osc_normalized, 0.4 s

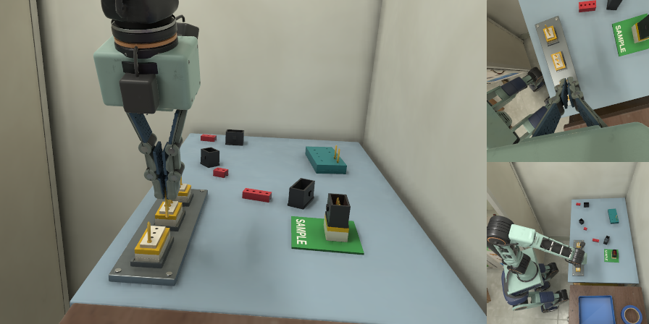R 378 -61 102, 13 27 -95, 91 -41 1, 2. Base. Camera 306 -566 301, 31 90 -32, 95 -31 4

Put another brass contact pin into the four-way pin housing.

[-0.117, -0.090, -0.048, -0.001, -0.005, 0.060, 1.00, 0.000, 0.000, 0.000]
